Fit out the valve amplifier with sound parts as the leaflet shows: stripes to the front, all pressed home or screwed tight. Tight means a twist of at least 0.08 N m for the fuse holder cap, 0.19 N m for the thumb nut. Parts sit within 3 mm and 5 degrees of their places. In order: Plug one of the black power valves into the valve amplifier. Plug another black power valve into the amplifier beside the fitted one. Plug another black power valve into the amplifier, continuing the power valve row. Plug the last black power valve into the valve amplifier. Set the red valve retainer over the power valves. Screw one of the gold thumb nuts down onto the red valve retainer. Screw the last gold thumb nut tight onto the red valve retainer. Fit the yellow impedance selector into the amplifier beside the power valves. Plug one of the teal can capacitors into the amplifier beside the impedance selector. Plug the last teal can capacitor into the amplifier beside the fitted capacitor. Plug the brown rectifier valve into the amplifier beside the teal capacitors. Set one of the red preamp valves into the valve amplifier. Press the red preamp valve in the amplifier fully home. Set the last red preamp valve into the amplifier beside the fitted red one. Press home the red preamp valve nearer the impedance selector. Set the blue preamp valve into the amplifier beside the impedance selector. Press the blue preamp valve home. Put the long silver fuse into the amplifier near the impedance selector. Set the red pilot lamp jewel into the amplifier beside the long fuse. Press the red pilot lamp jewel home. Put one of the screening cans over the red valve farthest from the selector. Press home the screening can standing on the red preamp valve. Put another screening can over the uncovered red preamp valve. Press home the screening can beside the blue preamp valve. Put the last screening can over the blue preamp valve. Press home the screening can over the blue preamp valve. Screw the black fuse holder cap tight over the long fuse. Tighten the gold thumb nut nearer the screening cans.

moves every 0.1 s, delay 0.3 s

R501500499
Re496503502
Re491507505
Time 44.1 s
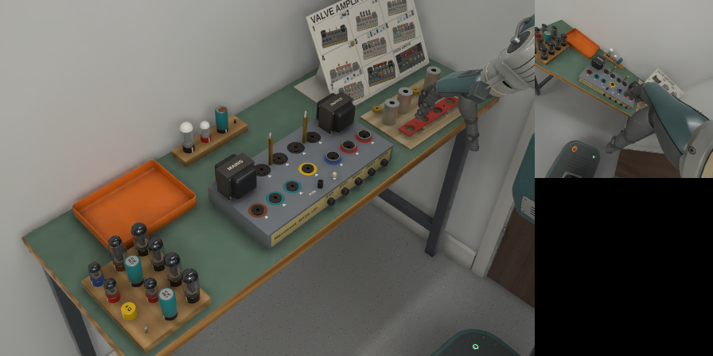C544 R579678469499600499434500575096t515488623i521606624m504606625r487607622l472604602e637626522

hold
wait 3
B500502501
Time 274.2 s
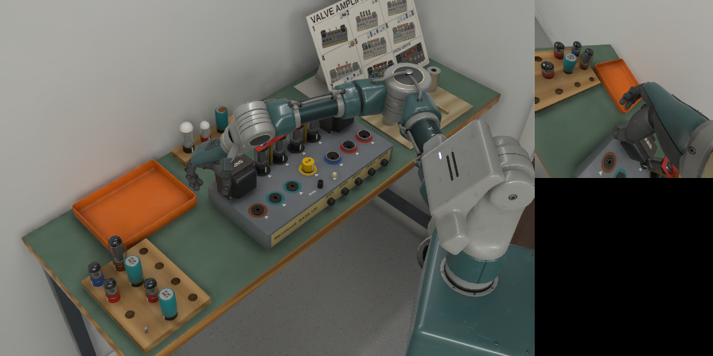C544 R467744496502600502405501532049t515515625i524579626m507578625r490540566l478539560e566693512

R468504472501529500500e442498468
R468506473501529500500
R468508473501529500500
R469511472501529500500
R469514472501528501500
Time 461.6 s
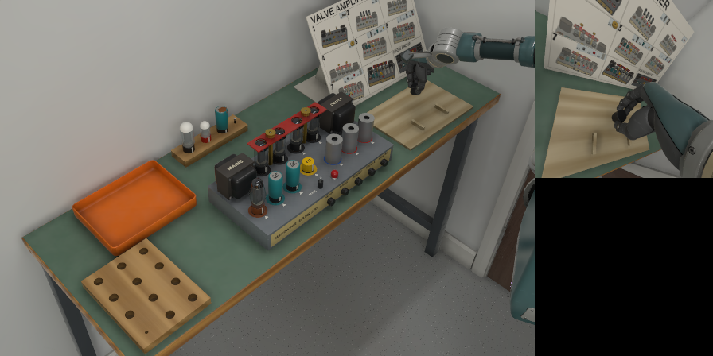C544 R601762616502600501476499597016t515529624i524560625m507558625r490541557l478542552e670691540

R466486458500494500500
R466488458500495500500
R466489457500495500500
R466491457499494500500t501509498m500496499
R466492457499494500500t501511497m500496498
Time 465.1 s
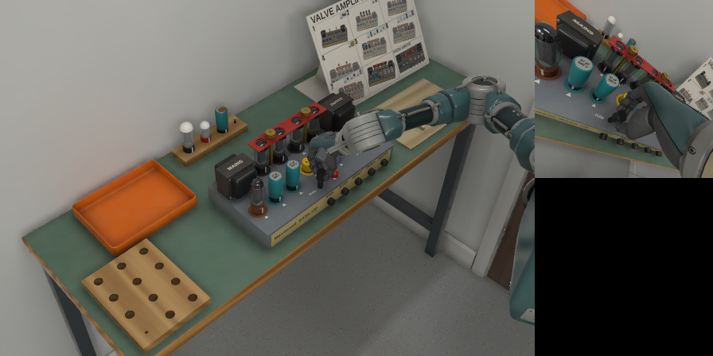C544 R531764529498600503441497580016t514528624i523560626m506558626r490543556l478542551e622721543

R501504498
R500504499
R500504499e501498501
hold
hold
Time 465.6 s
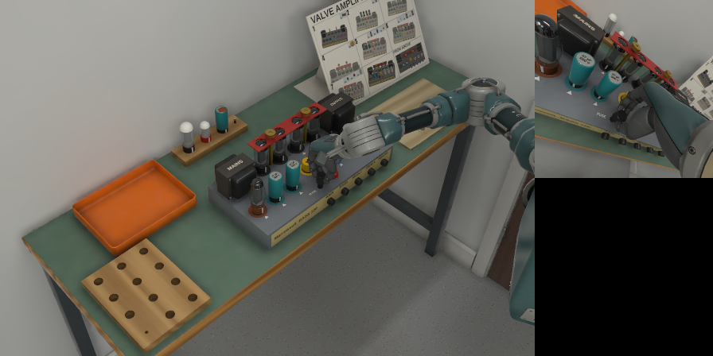C544 R531766529498600503441497580016t514529624i523560626m506558626r490543556l478542551e622722543

R502501500t501507498i500495498
R505500501t500502500i500498500m500499500
R512500505t500499500i500501500m500501500
R516499510t499498500i499501500m500502500
R509498514t499497500i499501499m500503500
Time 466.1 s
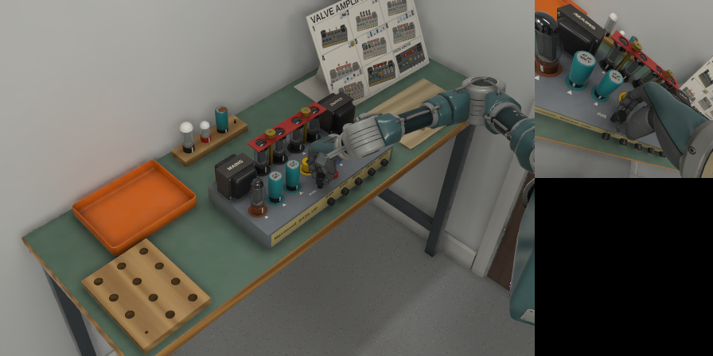C544 R531767529498600503440497580016t514528624i523560625m506558626r490543556l478542551e622721543

R494498512t500496500i500505500m500507500r500499502l500500501
R474499495t500494500i500509500m500511500r500499504l501498503
R464499476t501496500l501498505
R483499465501500501500t504499500i500504500r500499506l500499503
R508498467t512509501l500500502
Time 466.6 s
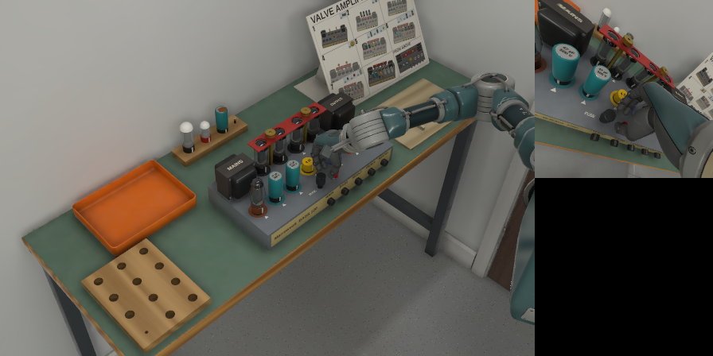C544 R534767535498600502441497580021t514526624i523563625m506561626r490542556l478542551e627719545

R532499492t504505500r500499505l500500502e526492507
R539499517t500502500r500500502e542483511
R521501532t499500500m499493498r500500502
R495502529l500500502
R469500506
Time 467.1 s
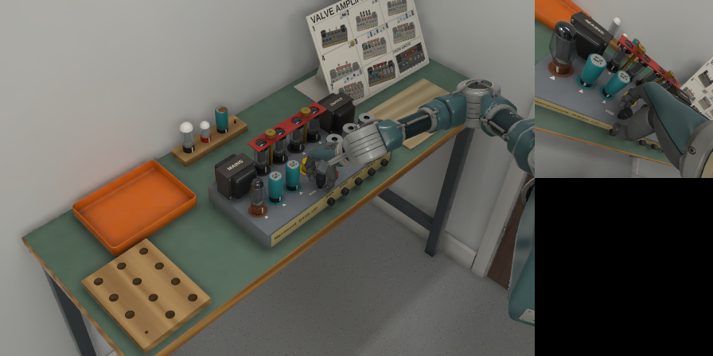C544 R530766523496600503440495580035t516523625i523570625m507577627r490540564l478540556e620722543

R461500480
R482499466m500501500l501500501
R508498467t512510500
R533499492t504504500
R539499517500500500500t501501500e542483511
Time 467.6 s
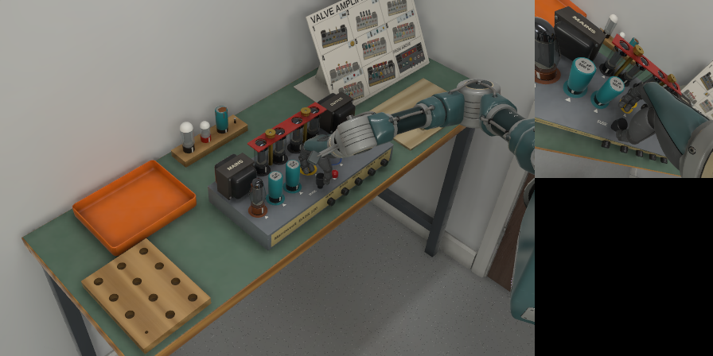C544 R525767528498600503440496580038t509517625i524570626m506570625r490540566l478540559e619722542

R521501532t499500500m499493499
R495502529m500495499
R469501505m500499500
R461500480
R482498466
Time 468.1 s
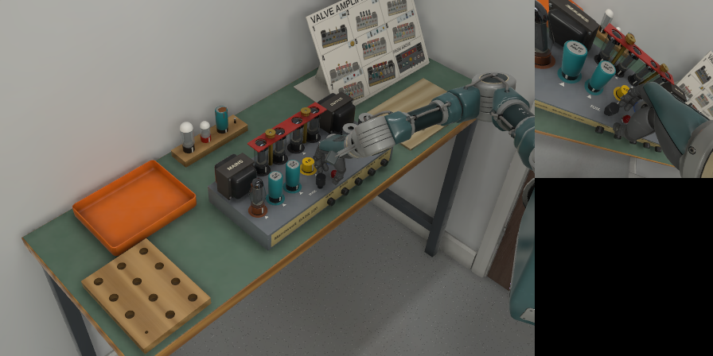C544 R536767532497600503441496580032t516524625i524571626m506571625r490540566l479540559e628719545

R507498467t512509500
R532500492t504504500
R540499517t501501500
R522500531t499500500e532484509
R495501529m500496499
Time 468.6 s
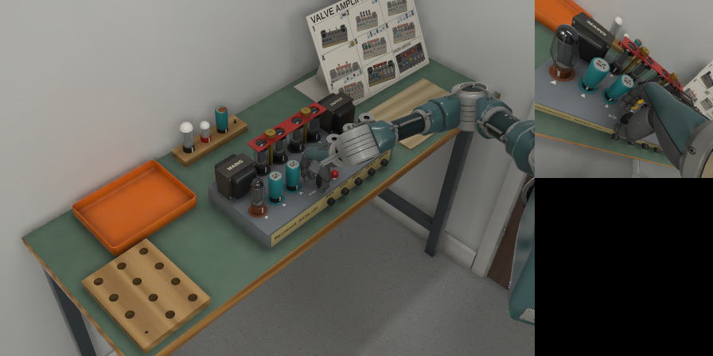C544 R528767522497600503440496580033t515523624i523570626m506572626r490540566l479540559e617724541

R469500506
R462500480
R482499466
R506498464t517504501
R529499489t513505500m500501500
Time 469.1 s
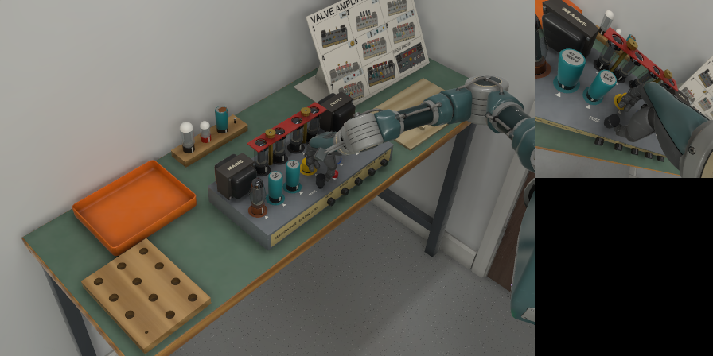C544 R529768533498600503441497581034t506522624i524570626m507570625r490540566l479540559e623721544

R539499518t503502500
R524501535t499500500m498496499e533484509
R498501533m498492498e505492503
R471499507m499497499
R461500479m500499500
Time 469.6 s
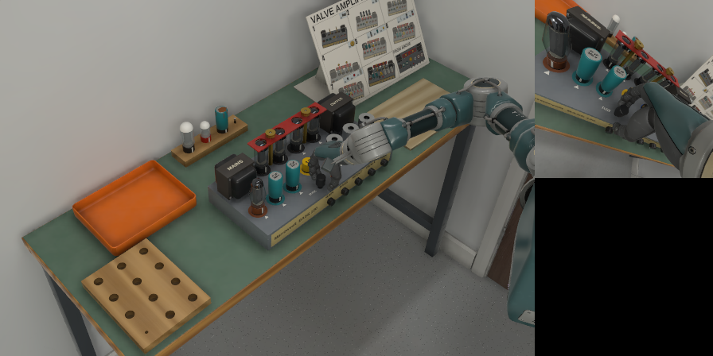C544 R534767527497600503439496579036t517524624i526575626m507574626r490540566l479540559e625722544

R481500465m500501500
R506498464t515504502
R529498489t513505501
R538499515t503502500
R519501521t499500500m498495499
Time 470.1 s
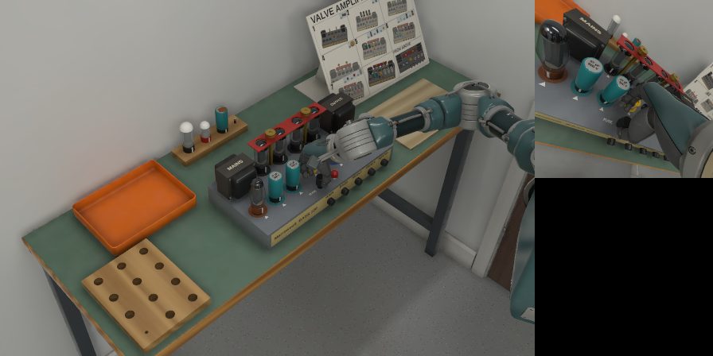C544 R527768525498600503440496580034t511521624i524570626m506570625r490540566l479540559e617723542

R493502510m498491499
R484501501i498494499m500497500
hold
Ri500499500m500501500
Ri500501500m500501500
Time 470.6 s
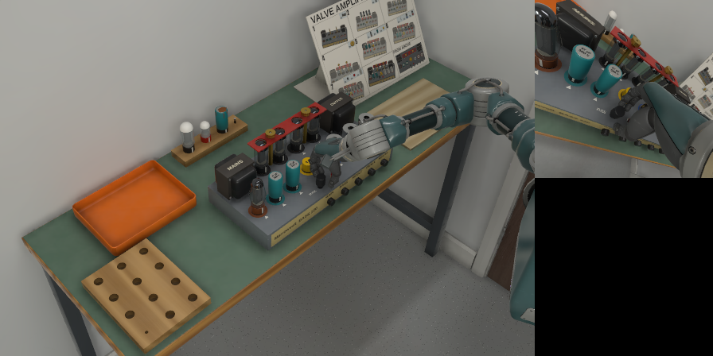C544 R532768528497600503441496580032t515523625i524571626m506570625r490540566l479540559e624722543

R501499499
hold
hold
hold
Rt500506500i500495500m500495500
hold
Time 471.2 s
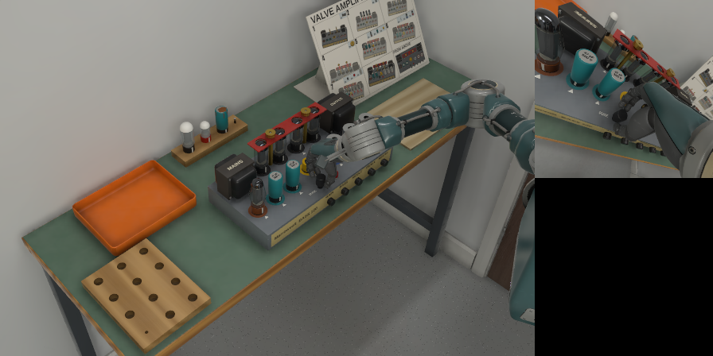C544 R531768528497600503441496580032t515523625i523571625m506570625r490540566l479540559e622723543

Rt500506500i500495500m500495500
Rt500505500i500495500m500495500
Rt500500499i500495500m500495500
Ri500495500m500495500
Ri500499500m500495500
Rt500502500i500499500m500499500
